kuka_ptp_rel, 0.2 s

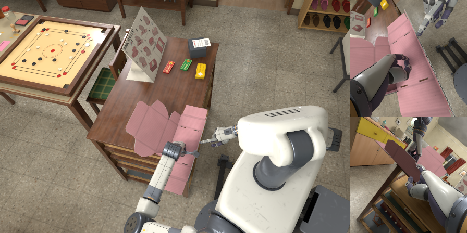R joints -42 34 6 113 99 -33 -83, 306 -249 815, 31 29 -91, 65 63 42, 1, tips 33 78 94, 24 148 91, 5 40 64, -10 38 59, -22 37 55. L joints 45 15 -79 97 41 -67 15, 409 -77 844, -10 17 -98, -45 87 20, 0, tips 33 -78 94, 28 -109 122, 5 -40 64, -10 -37 59, -22 -38 54. Torso joints 790. Base. Camera 98 271 1965, 36 -40 -84, -81 -59 -7

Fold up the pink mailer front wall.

R: PTP_REL {A1 0.63, A2 -6.02, A3 2.72, A4 -5.52, A5 8.67, A6 -6.58, A7 -13.01}
R: GRIP(0.0)
R: SET_index({index_x 5.1, index_y -4.7, index_z 6.5})
L: PTP_REL {A1 0.01, A2 -0.03, A3 0.00, A4 -0.09, A5 0.03, A6 0.03, A7 -0.05}
L: SET_index({index_x 0.5, index_y -1.0, index_z 0.0})
